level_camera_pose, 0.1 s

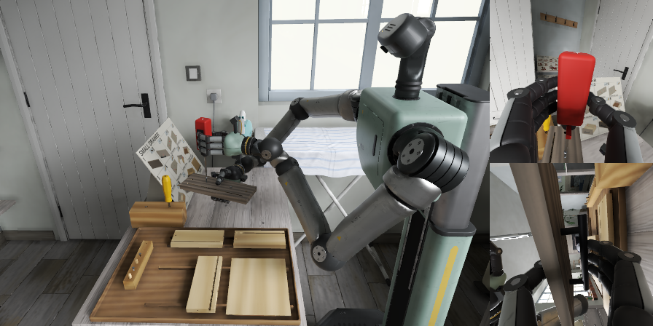R -103 595 1048, -38 0 -93, 0 100 0, 47, tips 0 -33 145, 23 31 146, 0 32 146, -23 33 147. L -140 394 1050, -91 -3 41, 41 -3 91, 35, tips 0 28 144, 23 -25 146, 0 -25 146, -23 -25 146. Base. Camera 725, -1 42 91, 100 2 0
R474649512462500407500600500047t500500500i500500500m500500500r500500500 L465598512409497541541497591035t500500500i500500500m500500500r500500500 B500500500

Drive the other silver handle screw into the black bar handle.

R474649512462500407500600500033t500535487i500479495m500477494r500477495 L465598513409497541541497591020t500464483i500520493m500520493r500520494
